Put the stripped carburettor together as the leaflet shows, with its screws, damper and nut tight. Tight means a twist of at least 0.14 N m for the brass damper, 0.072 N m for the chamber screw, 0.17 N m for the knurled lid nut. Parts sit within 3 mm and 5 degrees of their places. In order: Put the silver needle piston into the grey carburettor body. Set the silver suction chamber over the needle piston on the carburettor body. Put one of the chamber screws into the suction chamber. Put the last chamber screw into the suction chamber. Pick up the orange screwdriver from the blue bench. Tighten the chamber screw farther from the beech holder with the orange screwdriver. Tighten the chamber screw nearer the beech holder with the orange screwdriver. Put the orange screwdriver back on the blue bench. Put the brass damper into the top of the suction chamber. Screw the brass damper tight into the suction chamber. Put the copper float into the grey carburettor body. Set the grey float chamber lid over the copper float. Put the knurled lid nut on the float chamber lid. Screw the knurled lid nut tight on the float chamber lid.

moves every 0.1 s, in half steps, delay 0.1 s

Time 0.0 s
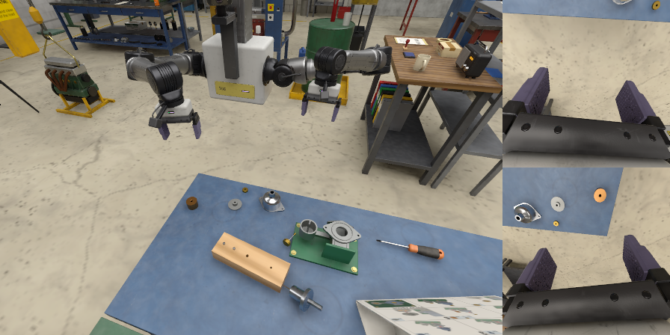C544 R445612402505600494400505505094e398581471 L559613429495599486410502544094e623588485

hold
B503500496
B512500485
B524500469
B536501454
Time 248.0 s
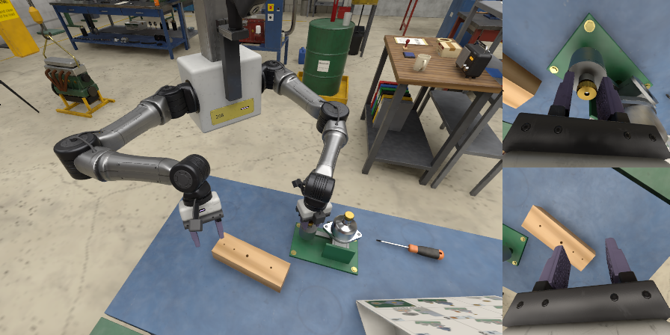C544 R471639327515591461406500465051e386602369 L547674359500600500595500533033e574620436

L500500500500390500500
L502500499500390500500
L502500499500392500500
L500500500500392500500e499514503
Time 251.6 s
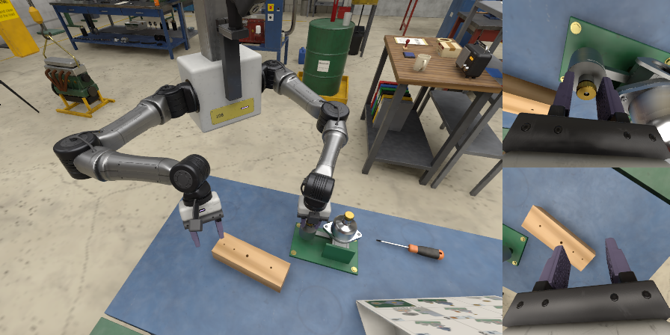C544 R471639327515591461406500465051e386602369 L547674359500600500598500481033e574620436

hold
hold
L500500500500452500500
L500500500500404500500
L500500500500382500500
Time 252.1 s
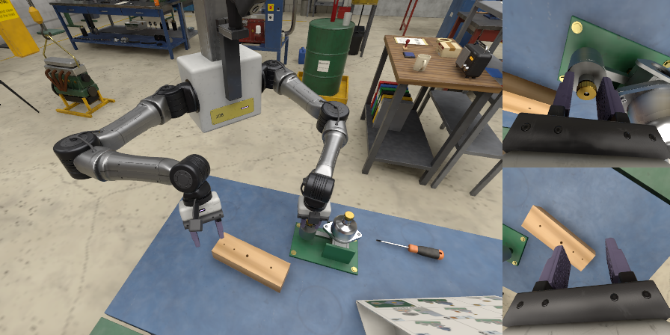C544 R471639327515591461406500465051e386602369 L547674359500600500600500494034e574620436

L500500500500382500500
L500500500500382500500
L500500500500382500500
L500500500500382500500
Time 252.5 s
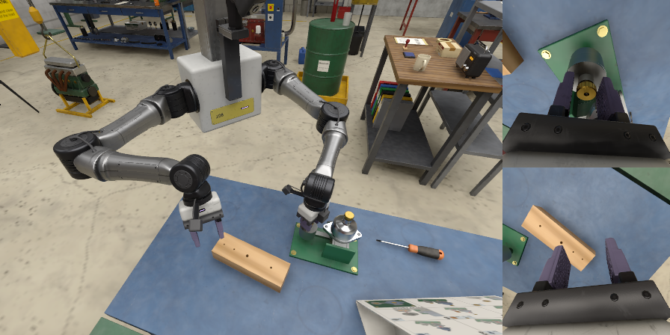C544 R471639327515591461406500465051e386602369 L547674359500600500569500572034e574621436

L500500500500382500500
L500500500500382500500
L500500500500382500500
L500500500500382500500
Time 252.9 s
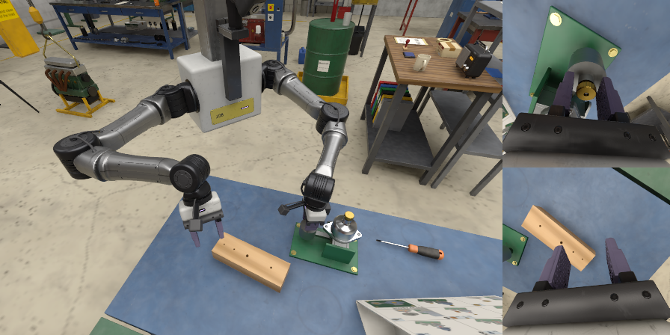C544 R471639327515591461406500465051e386602369 L547674359500600500490500599034e574621436

L500500500499382498500
L500500500501382497500
L500500500500382500500
L500500500500382500500
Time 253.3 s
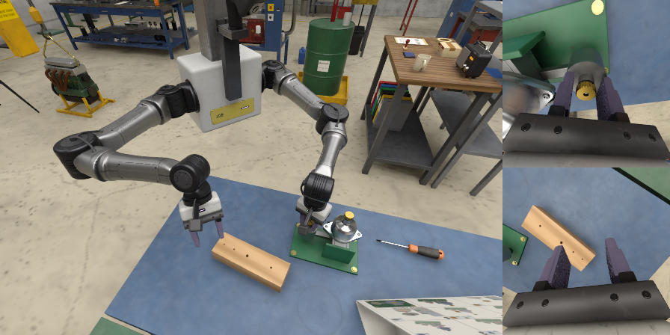C544 R471639327515591461406500465051e386602369 L547674359500600500417500556034e574622436

L500500500500382500500
L500500500500382500500e498514501
L500502500500390500478
L500502500500430500500
